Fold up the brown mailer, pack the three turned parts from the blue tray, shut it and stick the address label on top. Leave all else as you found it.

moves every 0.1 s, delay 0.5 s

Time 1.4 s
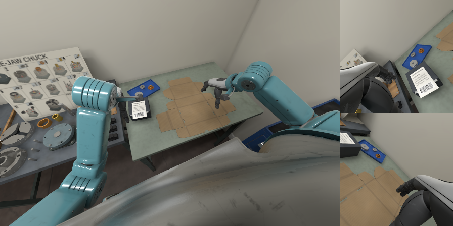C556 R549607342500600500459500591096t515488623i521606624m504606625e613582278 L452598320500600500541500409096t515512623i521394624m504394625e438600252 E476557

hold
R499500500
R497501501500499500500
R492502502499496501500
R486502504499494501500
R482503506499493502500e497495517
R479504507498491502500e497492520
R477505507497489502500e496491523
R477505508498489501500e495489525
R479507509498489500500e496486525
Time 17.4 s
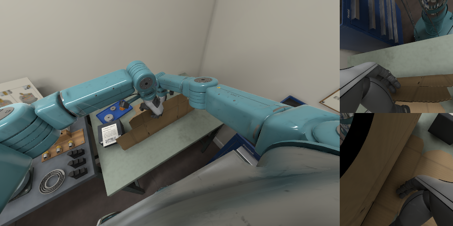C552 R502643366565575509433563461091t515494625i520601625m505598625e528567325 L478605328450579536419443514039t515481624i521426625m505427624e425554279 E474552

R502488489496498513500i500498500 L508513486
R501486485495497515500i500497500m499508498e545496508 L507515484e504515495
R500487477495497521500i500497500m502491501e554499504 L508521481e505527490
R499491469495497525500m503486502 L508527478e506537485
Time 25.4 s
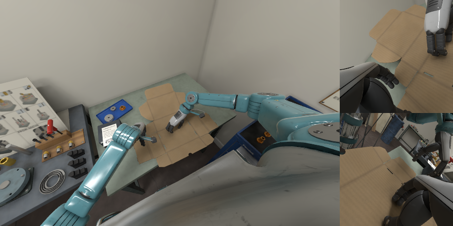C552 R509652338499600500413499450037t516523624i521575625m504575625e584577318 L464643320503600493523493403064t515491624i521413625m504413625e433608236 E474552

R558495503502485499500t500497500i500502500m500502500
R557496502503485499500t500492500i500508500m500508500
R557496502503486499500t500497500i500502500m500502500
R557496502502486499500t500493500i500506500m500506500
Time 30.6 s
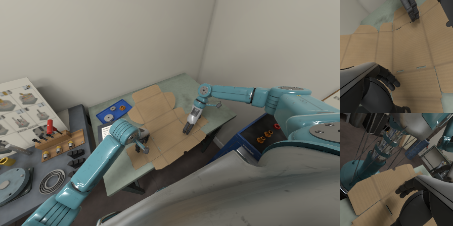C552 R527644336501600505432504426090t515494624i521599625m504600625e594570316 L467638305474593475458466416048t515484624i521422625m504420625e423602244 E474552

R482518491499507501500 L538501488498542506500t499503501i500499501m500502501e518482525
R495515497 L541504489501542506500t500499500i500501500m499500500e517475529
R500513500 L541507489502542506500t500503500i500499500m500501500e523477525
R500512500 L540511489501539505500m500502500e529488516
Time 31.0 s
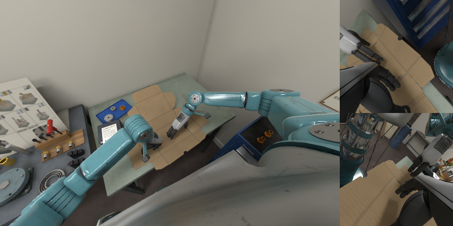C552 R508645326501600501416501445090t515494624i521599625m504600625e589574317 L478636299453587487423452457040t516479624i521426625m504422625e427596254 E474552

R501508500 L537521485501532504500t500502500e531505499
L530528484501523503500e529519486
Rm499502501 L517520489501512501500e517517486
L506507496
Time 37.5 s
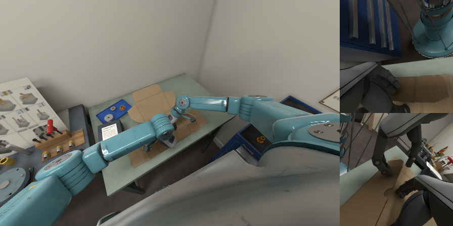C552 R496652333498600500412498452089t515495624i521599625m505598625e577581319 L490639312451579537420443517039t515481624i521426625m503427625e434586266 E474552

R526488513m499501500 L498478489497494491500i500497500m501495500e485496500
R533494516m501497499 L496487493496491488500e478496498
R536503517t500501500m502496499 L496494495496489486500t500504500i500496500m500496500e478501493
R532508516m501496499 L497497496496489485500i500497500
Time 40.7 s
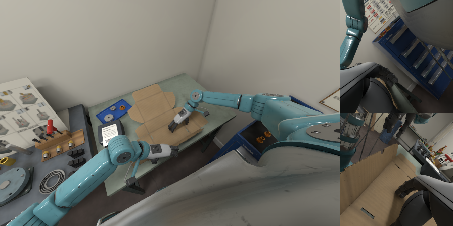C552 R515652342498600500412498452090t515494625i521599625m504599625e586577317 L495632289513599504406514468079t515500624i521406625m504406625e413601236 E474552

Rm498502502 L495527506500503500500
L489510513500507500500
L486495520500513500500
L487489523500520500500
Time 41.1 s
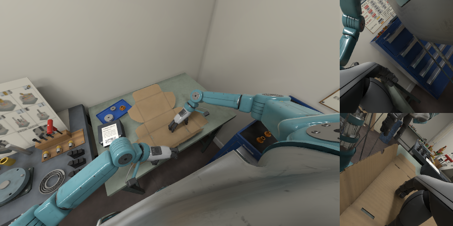C552 R515652342498600500412498452090t515494625i521599625m504599625e586577317 L495641288513599504405514472079t515500624i521406625m504406625e413602235 E474552

Rt501500500 L492490525500523500500
L498494527499523500500t499500500
L504498528498519500500
Rt501501501m499502501 L509501527496514500500t498500500
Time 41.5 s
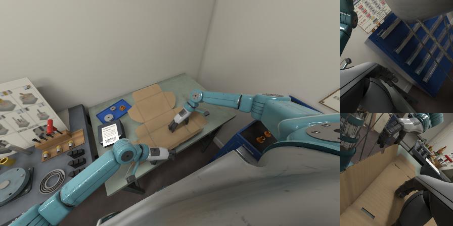C552 R515652342498600499412498452090t515494624i521599625m504599625e586577317 L491644293513599503403514482079t516500624i521406625m504406625e412600238 E474552

L514502525495507501500
L518502522494500501500
L521500519494493501500e524487519
Rm498503501 L523498516494488501500e515488514
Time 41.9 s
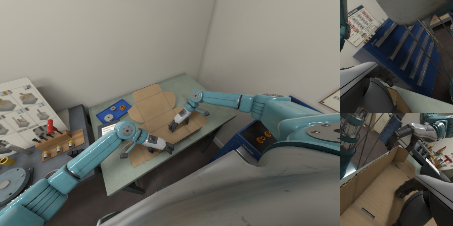C552 R515652342498600499412498452090t515494624i521599625m504599626e586577317 L490642303514599497402514512080t516501624i521406625m504406625e419593254 E474552

L524497511496482501500m499501500e502491507
L525498506498475501500e487494501
Rt501500500 L519498502499477500500t499498501e483495499
L510499500e489497498
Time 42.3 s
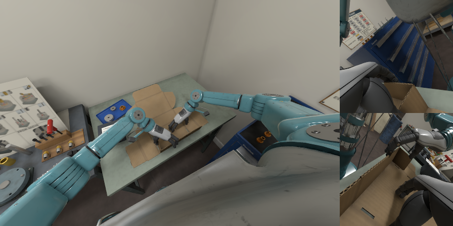C552 R515651342498600500412498452090t515495625i521599625m504599625e586577317 L497642311513598489402515513081t515502624i521406625m505405625e431587264 E474552

L502500501500496499500
Rm499503500 Lt501497500m499500500
L493500501501505498500t502498500i500502500m499501500
L482497502502514494500t502494501i500505501m500503500
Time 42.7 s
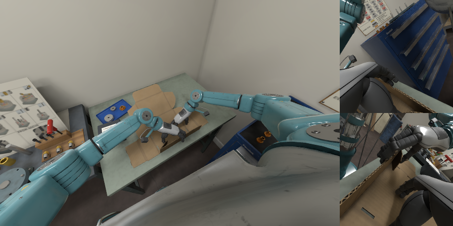C552 R515651342498600500412498452090t515495625i521599625m504599625e586577317 L507641314515598489402513484081t514502624i521406625m505406625e429584266 E474552

L473493502503517490500t502491501i500508501m500505500
L470490500504515486500t501495501i500504501m500504500
Rt501499499m499502501 L470488499505510485500t501499500i500501500
L472486499505504485500t500502499
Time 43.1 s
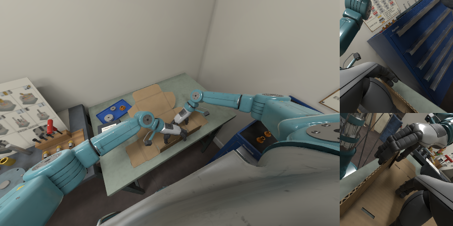C552 R515652342498600500412498452090t515495625i521599625m504600625e586577317 L507640314517598489403515483079t514500625i521407625m504405625e428584266 E474552

L476484499505495488500t500507499i500493499m500496500
L480480499505486493500
Rt501500500m498502502 L483483500505483497500t500502499i500498499m500499500e465503474
L483492504505486500500m500502500
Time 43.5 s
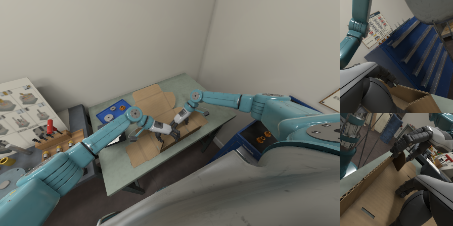C552 R515652342499600500412499452090t515495624i521599625m504600625e586577317 L496636314532594490405532505068t515494626i521412626m504409625e424586263 E474552

Rt501500501 L483499507505489501500t500496500i500504500m500505500
L483502508505489502500t500496501i500503501m500502500
L482503508505489503500t500488501i500508501m500504500
L482503508505490503500t500497500i500503500m500504500
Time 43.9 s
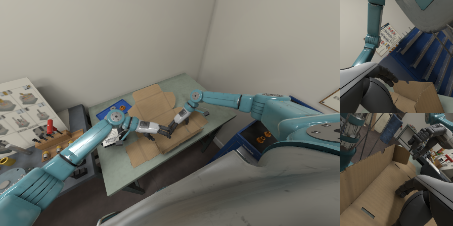C552 R515652342498600500412498452090t515494624i521599625m504600625e586577317 L487629314543590504410543494078t515500625i521407625m504406625e411589253 E474552

Rt501500500 L482504509506489503500t500497500i500502500m500502500
Rm499503501 L481504510507488504500t500503499i500499499m500502500
L484503508505490503500t500499500i500501500
L492502504t501488499i500508499m500505499
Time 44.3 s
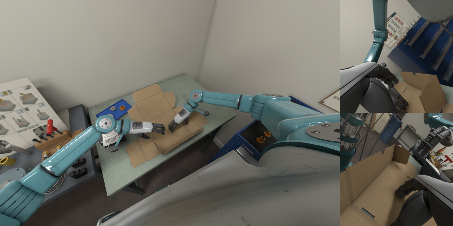C552 R515652342498600500412498452090t515494625i521599625m504599625e586577317 L480629317538591517410541483068t515494625i521412626m504410625e404589247 E474552

L498501502501499500500t500499500i500501500m500501500
Lt500490499i500507500m500505500
Lt499505500i500497500m500500501
L497502502500499501500t500502500i499500500m500502500
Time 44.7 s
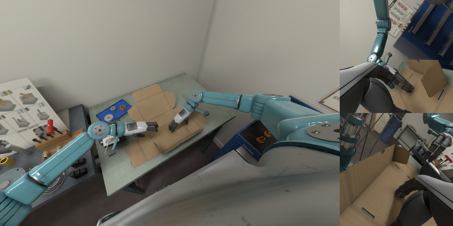C552 R515652342498600500412498452090t515494625i521599625m504599625e586577317 L472630321530590530412539472063t515492625i521414625m504413625e399588242 E474552

L486506507504492503500t500504500i500499500m500501500
L476508511508485504500
L481506508507488503500
Le502508492
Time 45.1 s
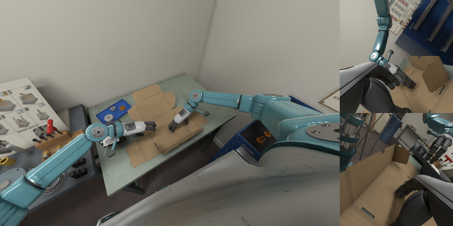C552 R515652342498600500412498452090t515494625i521599625m504599625e586577317 L472630321530590531412539472051t515484624i521420625m504417625e399589241 E474552

Rm498503501 L498501503e509513493
L487509507504493502500e511517486
L473519514509484504500e510518479
L475529513510487502500
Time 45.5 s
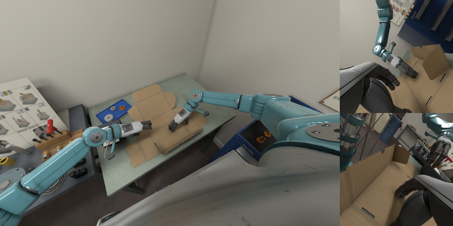C552 R515652342498600500412498452090t515494625i521599625m504599625e586577317 L464632324521588542415538462055t515488624i521419625m504418625e397589237 E474552

Rt500500499 L487535509508497499500e510511494
L495535506506502497500e516512498
L502522506
L508509507
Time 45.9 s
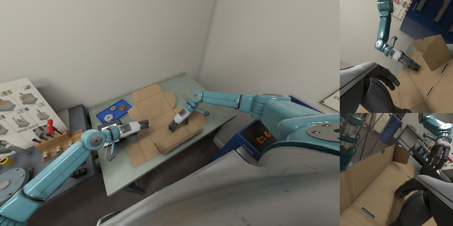C552 R515652342498600500412498452090t515494625i521599625m504599625e586577317 L459636327513586549419538456055t515488624i521419625m504418625e400595231 E474552

L511503508
Rt500501501 L511502507500500501500
L510497504498497503500t500499500
L511491499497496504500e488489508
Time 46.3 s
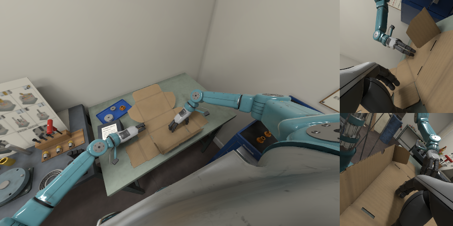C552 R515652342498600499412498452090t515494624i521599625m504600625e586577317 L456648330515581557421544458055t515488624i521419625m504418625e406600230 E474552

L513486497497496504500e497498501
Rm499503500 L514486498496494504500t500497500e513511494
L517485502492491505500t501497500
L520485507489489505500t501497500
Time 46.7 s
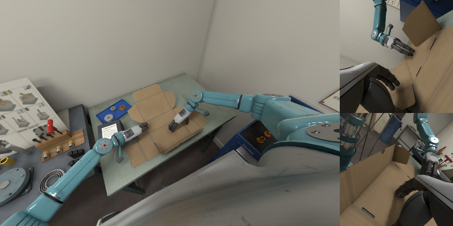C552 R515652342498600499412498452090t515494624i521599625m504599625e586577317 L460648333512582556420542456056t515489624i521419625m504418625e407599234 E474552

L523487512487490503500t501497500
L524491516486492501500
Rm499502501 L522495520484495498500
Rm499502502 L520500524483497495500
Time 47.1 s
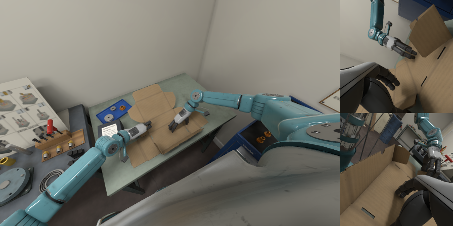C552 R515652342498600500412498452090t515494624i521599625m504600625e586577317 L467641332500587550423532445055t515488624i521419625m504418625e411602233 E474552

L516506526483498493500
L513511526484499493500e519475539
L510516524487501494500e516471537
L506517521492501495500e514473530
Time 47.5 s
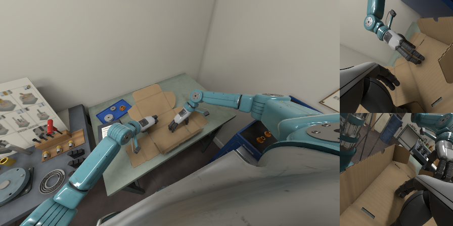C552 R515652342499600500412499452090t515494624i521599625m504600624e586577317 L475639337496594533428520433054t515488624i521419625m504418625e424602244 E474552

L501511513496500497500
hold
hold
L499499499501500500500t499499501
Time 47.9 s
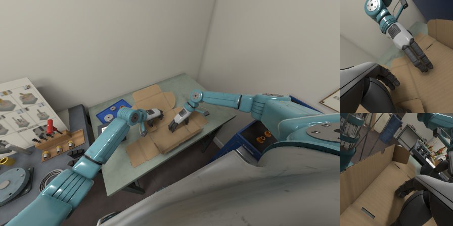C552 R515651342498600500412498452090t515494624i521599625m504600625e586577317 L481642346504599511430511429054t515488624i521419625m504418625e433592260 E474552

L497494493503499502500e483504493
L494490486504499504500e472505489
L493487483504499504500t499500500
L492488483503500503500t499501500
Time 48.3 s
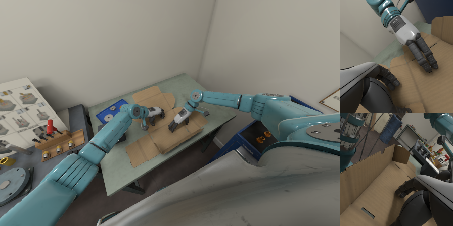C552 R515652342498600500412498452090t515494624i521599625m504600625e586577317 L482645349507599507431510429053t516486624i521419625m504418625e435588265 E474552

L488492485502500501500t500501499
L484495487502500500500t500501499
L481497487502500499500
L484493487501500498500
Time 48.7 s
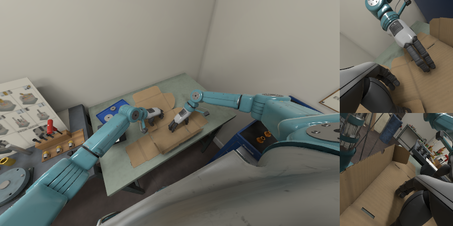C552 R515652342498600500412498452090t515494624i521599625m504599625e586577317 L480641344503599512431511428052t515486625i521419625m504418625e426590260 E474552

L493478489
L502463491
L506456492
L505461492
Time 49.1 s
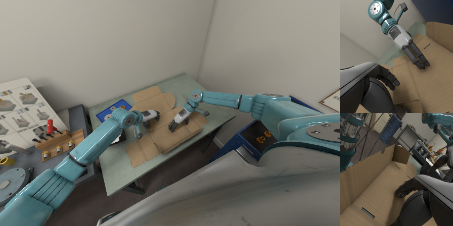C552 R515652342498600500412498452090t515494624i521599625m504600625e586577317 L474638338502599516431513429053t515487624i521419625m504418625e418592254 E474552

L503477496
hold
hold
hold
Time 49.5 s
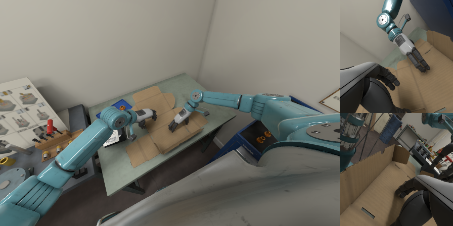C552 R515652342498600500412498452090t515494624i521599625m504600625e586577317 L473625334503599516431514429054t515487624i521419625m504418625e412591252 E474552

hold
hold
hold
L501501501
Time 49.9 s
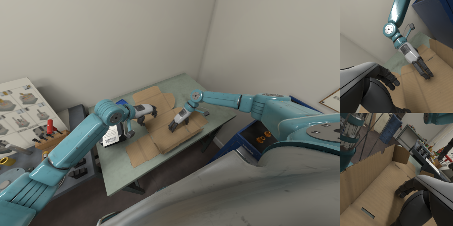C552 R515652342498600500412498452090t515494624i521599625m504599625e586577317 L474619332503599516431514429054t515487624i521419625m504418625e411589253 E474552

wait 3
R498498502t500501501m498502501 L493504481506491497500t501502500i500499500m500499500
R494487505501501497500t500503500i500498500m499499500 L488506460513481493500t501503500i500498500m500498500
R484482508502501498500t500509501i500495501m500496500 L485507448516476490500
R477484509502501500500t500519502i500488502m501492500 L485505447516476490500t500502500i500498500m500498500
R473492511502500501500t500498500i500499500m501499500 L486506448515475490500t500502500i500498500
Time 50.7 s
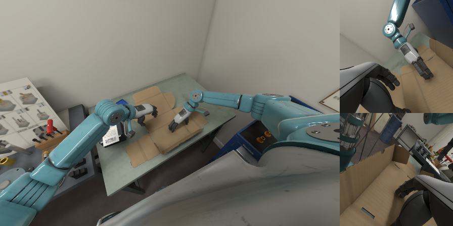C552 R515652342498600500412498452090t515494624i521599625m504599625e586577317 L474619332503599516431514429054t515487624i521419625m504418625e412589253 E474552

R472496512502501501500t500497499i500500499m501496500 L486506450515475491500t500502500i500498500m500498500
R472497511502501501500t500493498m500497499 L486509452515476492500t500502500i500498500m500498500
R473497510502501501500i500498499 L487513455514478492500t500502500e545499410
R473498511503500501500t500501499i500496500m500496500 L492526466511484495500e546493430
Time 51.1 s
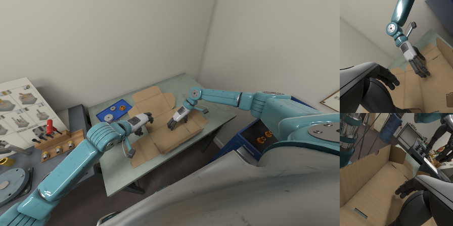C552 R511646344500600501412500453081t515500625i521595626m503598626e584576319 L470621317507594534453533418058t515489624i521417625m504416625e409603224 E474552

R473499511503500501500t500503500m500497500 L496538479507491497500
R480506509i500499500m500499500 L499533490502496499500
R490513506t500509501i500493500m500497500 L500516496
R497518504t500500499i500500499m500499500
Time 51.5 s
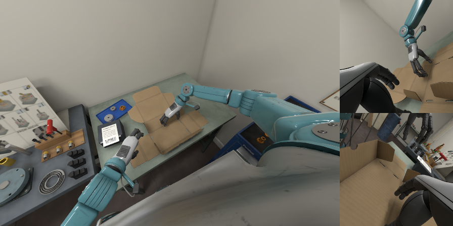C552 R499644349498600503411500454078t515500625i521593626m504593625e574577322 L464623298503584555488555417062t515491624i521415625m504414625e423609186 E474552

R498519504t500502500i500499500m500498500
R498517503t500498499i500503500m500501500
R499514501
R501513500t500499500
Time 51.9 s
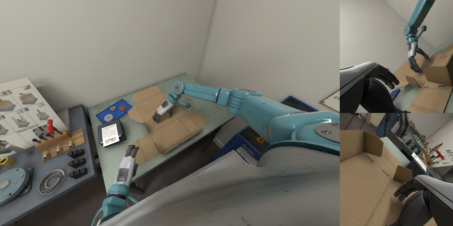C552 R490646353497600506411500454072t515503625i521589626m504590625e565579323 L462635290500579562500562421063t515492624i521414625m504414625e436607173 E474552

Ri499503500
Ri499504500
Ri499505500
Ri499506500
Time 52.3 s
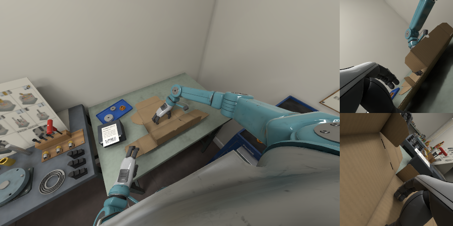C552 R489651354496600506411499454068t515505624i522587625m504589625e561581322 L462635290500579561500561421063t515492624i521414625m504414625e436607174 E474552

Ri499507500 L498503503
Rt499500500 L494510509
Ri499508500 L491515515
L489517518
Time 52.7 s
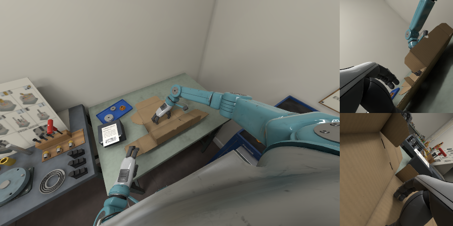C552 R488651355496600506412499453069t515504624i522586625m504589625e560581323 L462635290500579561500561421063t515492624i521414625m504414625e436607174 E474552

Ri498509500 L488516519
L487513520
Ri498509500 L486504521
Ri499508500 L485486521498500500500
L486472522495501500500
